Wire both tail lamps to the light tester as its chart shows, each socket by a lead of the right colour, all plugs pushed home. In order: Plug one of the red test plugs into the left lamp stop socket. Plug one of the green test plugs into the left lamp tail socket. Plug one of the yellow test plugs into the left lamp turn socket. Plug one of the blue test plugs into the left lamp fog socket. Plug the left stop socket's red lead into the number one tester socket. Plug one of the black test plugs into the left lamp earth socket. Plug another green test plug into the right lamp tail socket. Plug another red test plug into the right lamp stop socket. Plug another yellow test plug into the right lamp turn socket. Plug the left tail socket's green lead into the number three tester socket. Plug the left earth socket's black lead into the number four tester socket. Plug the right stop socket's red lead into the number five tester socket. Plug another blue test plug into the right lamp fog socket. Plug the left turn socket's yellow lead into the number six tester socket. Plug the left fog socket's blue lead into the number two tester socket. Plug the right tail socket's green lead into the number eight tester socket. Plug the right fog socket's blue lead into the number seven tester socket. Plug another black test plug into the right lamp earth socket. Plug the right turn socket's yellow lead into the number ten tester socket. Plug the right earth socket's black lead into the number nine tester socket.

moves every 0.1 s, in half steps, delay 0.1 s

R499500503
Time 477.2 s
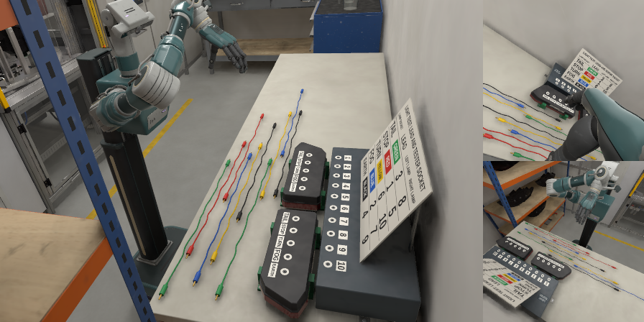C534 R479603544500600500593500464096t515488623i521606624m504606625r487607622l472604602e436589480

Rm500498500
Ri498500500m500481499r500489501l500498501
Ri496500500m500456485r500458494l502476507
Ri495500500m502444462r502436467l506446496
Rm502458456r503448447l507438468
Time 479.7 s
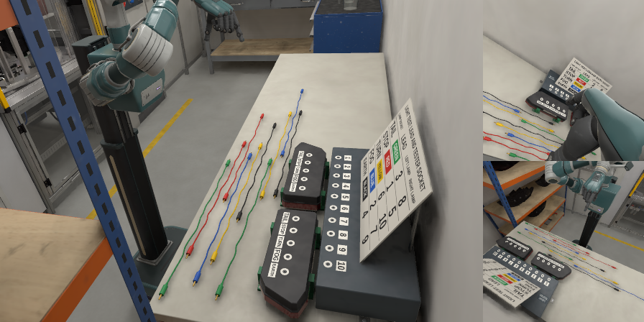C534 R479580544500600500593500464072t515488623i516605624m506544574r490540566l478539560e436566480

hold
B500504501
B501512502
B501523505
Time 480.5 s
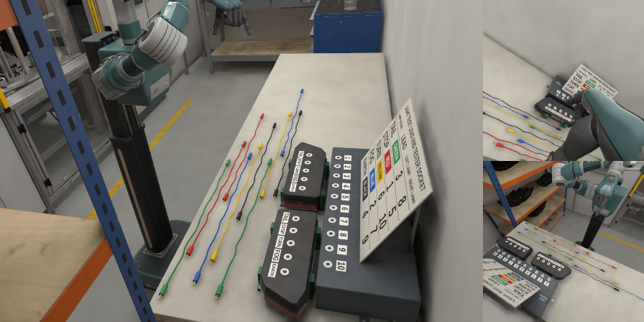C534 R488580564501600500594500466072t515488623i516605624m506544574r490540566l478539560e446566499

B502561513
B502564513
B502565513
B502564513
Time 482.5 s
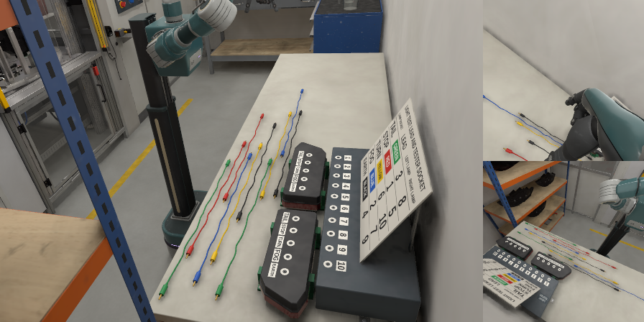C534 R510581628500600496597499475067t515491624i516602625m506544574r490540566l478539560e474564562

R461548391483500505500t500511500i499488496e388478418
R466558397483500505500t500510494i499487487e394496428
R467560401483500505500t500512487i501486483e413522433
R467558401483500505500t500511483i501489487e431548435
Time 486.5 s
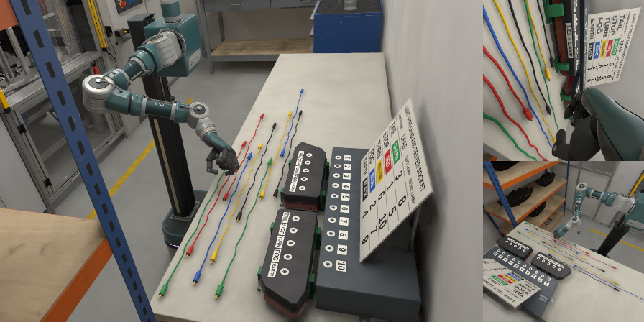C534 R468678491482567428597500476011t517528606i517565608m506543574r490540566l478539560e380609528

R501546502e533492487
Re511496496
hold
R497496503
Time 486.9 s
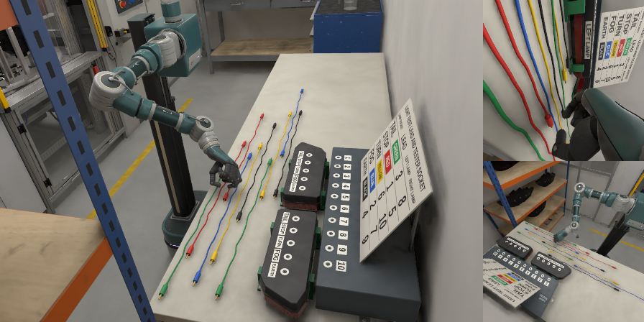C534 R469687491482567428597500476011t517528606i517565608m506543574r490540566l478539560e384608526

hold
hold
R500520496
R500540489t501504499i501496499m500500499r500500499l500500499
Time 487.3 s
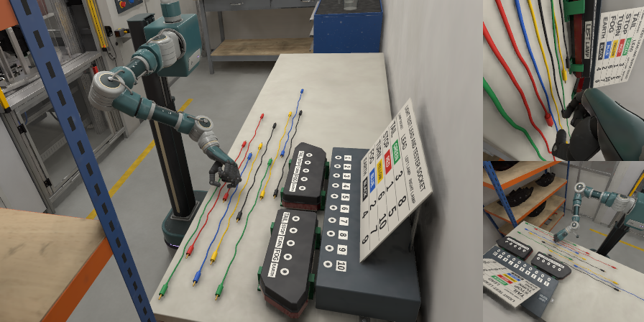C534 R469687492482567428597500476011t517528606i517565608m506543574r490540566l478539560e384608526

R500544489t500502500i500498500m500501500r500500501
R498532494t500504499i500497499m500500499r500500499
R497518499t500508497i501493497m500500497r500500497l501500498
Rt500499500i500499500m500500501r500501500l501500500
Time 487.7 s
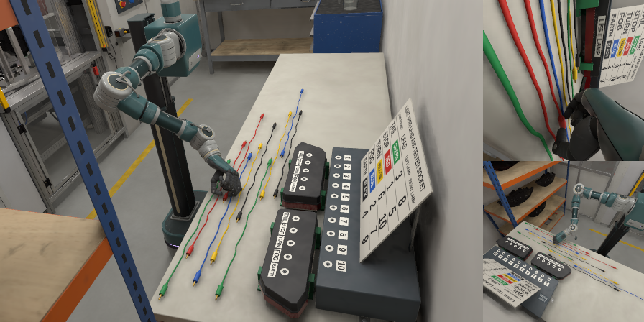C534 R469695489482567428597500476007t518531606i518563607m506544574r490540566l478539559e390608524

Rt501502499i501495499m500500499r500500499l501500499
Rt500496502i500502502m500500502r500500502l500500502
Rl500500501
Rt499502502i500497502
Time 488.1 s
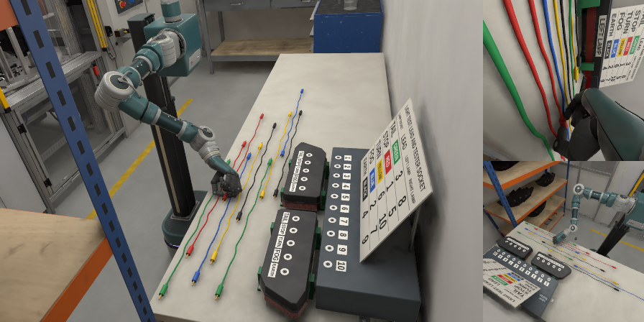C534 R469695489482567428597499476004t518533605i518561607m506543573r490540565l479539559e390608524

Ri500496501
Rt500504500
Rt500503500i501495500
Rt501501498i501497498
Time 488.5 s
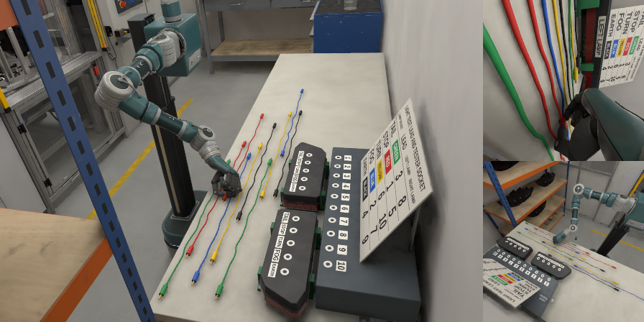C534 R469695489483567428597499476002t517535607i518560608m506543574r490540566l479539559e390608524

Rt501508495i502490495m500500498r500500498l500500498
Rt502515490i503484490m500500497r500500497
Rt502517490i504483490m500500497l501500497
Rm500500497r500500497
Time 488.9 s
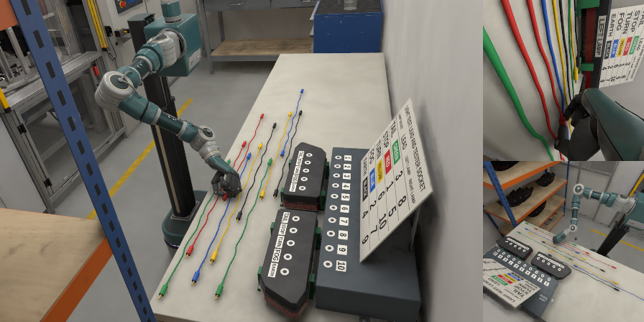C534 R470695489483567428597499476001t518536606i519559607m506543572r490540564l479539558e390608524

Rm500500497r500500497l501501498
Ri504482489m500500497l501500498
Rm500500497r500500497l500500498
hold
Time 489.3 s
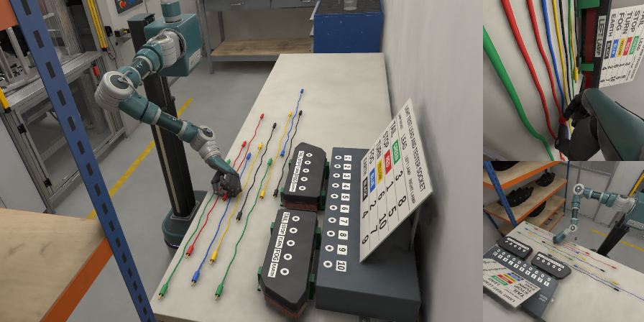C534 R469695489483567428597499476000t517536606i518559608m507543568r490540561l479540555e390608524

Rm500500497r500501497l500500498
R494498502
R494486502
R497472503m500501498r499501498l500501498
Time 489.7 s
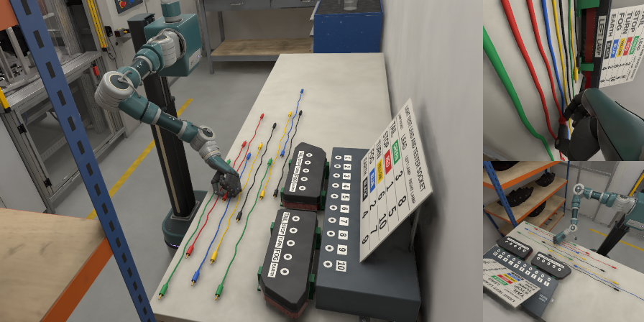C534 R469695489482567428597499476000t517536606i518559608m507543565r490541558l479540553e390608524

R500460504
R500466504
R499482503t503517489m500501499r500502499l500501499
hold
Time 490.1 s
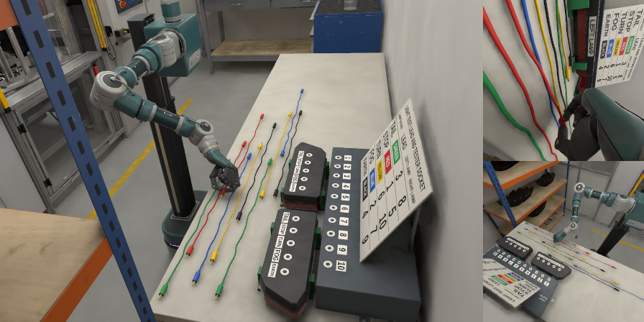C534 R469689489482567428597500476001t517536606i518559608m507544563r490541556l478541551e385608526

hold
hold
R499498503
Re503496497
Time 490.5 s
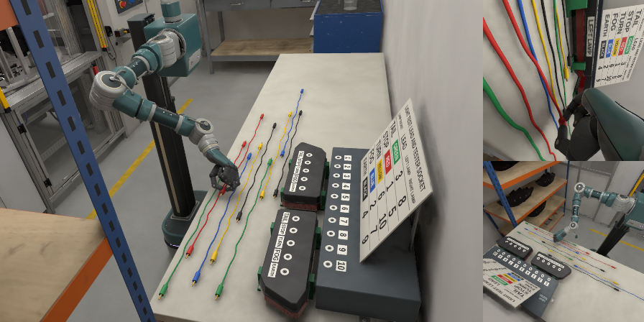C534 R469688489482567428597500476001t517536606i518559608m507545563r490543556l478541551e385608526

R497498503
hold
hold
hold
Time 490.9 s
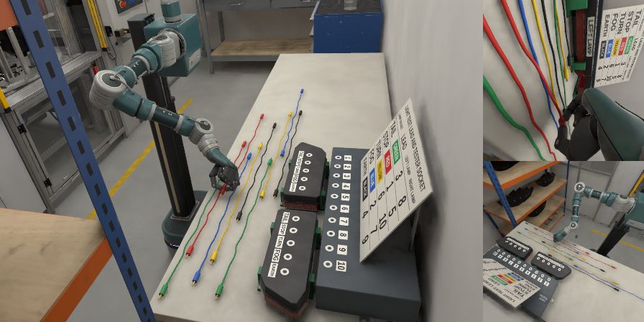C534 R469688489482567428597500476001t518536606i518559608m507545563r490543556l478541551e385607526

R534472510519508488500
R569446518539514478500
R593440523547514473500
R598450525547514473500
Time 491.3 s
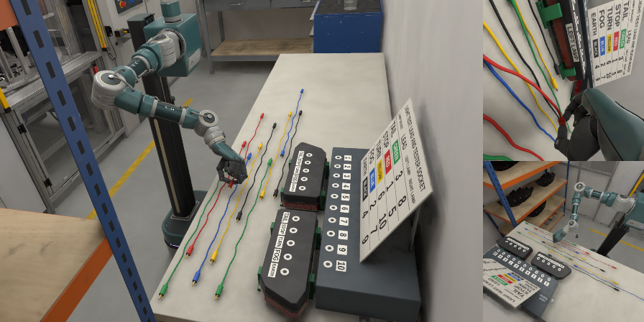C534 R481681493487583446594494468001t518536606i518559608m507545563r490543556l478541551e388607525

R600456525547516473500
R600458525547516473500
R598460525547516473500
R598460525547516473500
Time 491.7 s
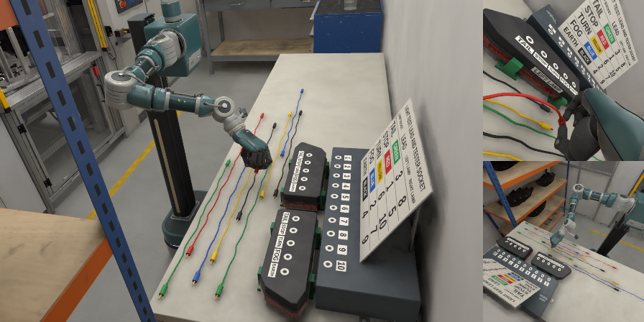C534 R500674498499597474589490456001t518536606i518559608m507545563r490543556l478541551e397606523

R597462526547516473500
R597462526547516473500
R596464524547516473500
R596466524547516473500
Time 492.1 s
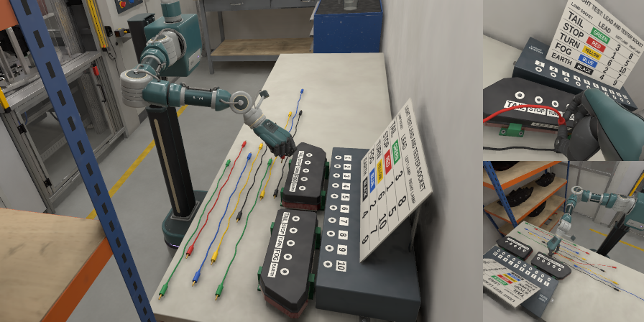C534 R522666504517598509581491442001t518536606i518559608m507545563r490543556l478541551e410605521

R587478524547516473500
R575494520545516471500
R541526512534512478500e531512503
R510548504521508487500e514516503
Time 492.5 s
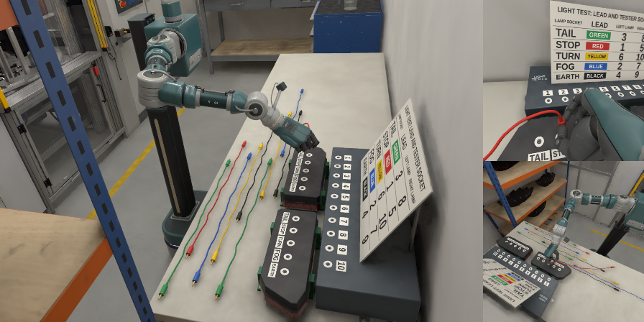C534 R541663509537585537573497432001t518536606i518558608m507545563r490543556l478541551e422607521

R496536501509504494500
hold
R498498505499500498500
R498498505
